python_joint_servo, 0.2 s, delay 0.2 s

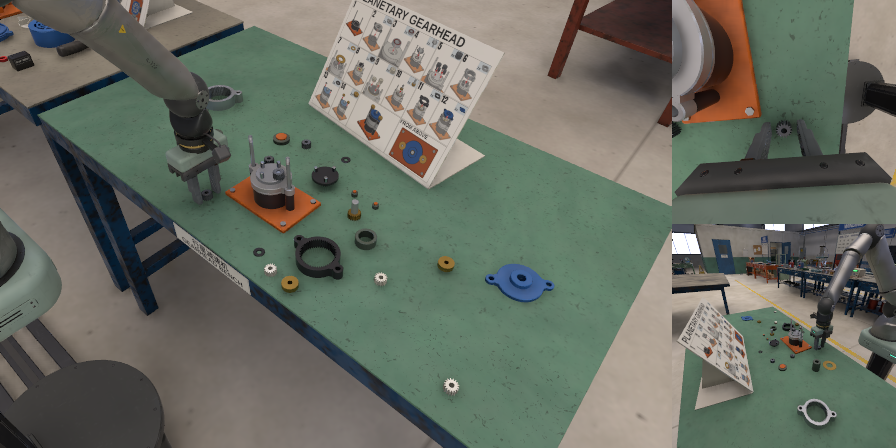R joints 50 30 39 124 -33 36 -78, 435 -124 836, 0 0 -100, -100 1 0, 36. Torso joints 469. Base. Camera 13 -798 1509, 55 44 -71, 64 -77 3
arm.servo_j([0.874, 0.531, 0.673, 2.162, -0.569, 0.627, -1.355])
arm.gripper.move(0.036)
torso.move(0.469)
base.move(0.000, 0.000, 0.000)

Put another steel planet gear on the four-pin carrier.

arm.servo_j([0.873, 0.531, 0.673, 2.161, -0.568, 0.628, -1.354])
arm.gripper.move(0.007)
